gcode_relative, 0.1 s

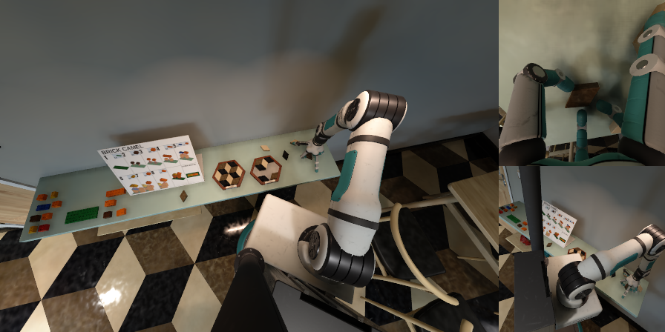R 604 66 13, 0 0 -100, 81 -59 0, 48, tips 0 -32 132, 112 -36 130, 19 26 132, -19 26 133, -112 -37 130. Base. Camera -1 211 937, 38 16 -91, 40 -92 0

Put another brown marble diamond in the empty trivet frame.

G91 G1 X0.0 Y0.0 Z0.0 A0.0 B0.0 C0.0 S41.6
M100 (thumb) 0.0 2.0 0.0
M100 (middle) -1.5 -2.1 0.0
M100 (ring) 1.6 -2.0 -0.5
